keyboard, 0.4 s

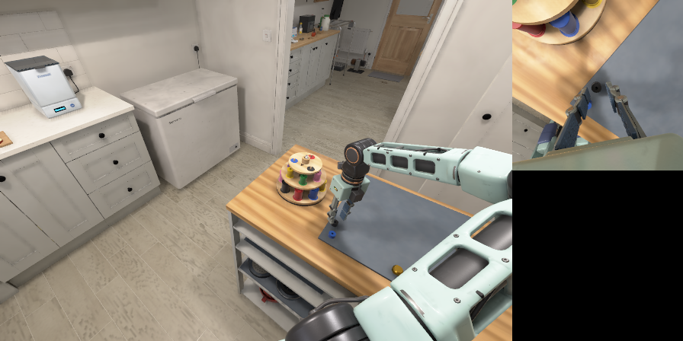R 291 645 501, 1 100 0, 95 -1 31, 39. Base. Camera 1581, 0 65 76, 100 0 0

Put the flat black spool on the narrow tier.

> a2 f21 s1 x20
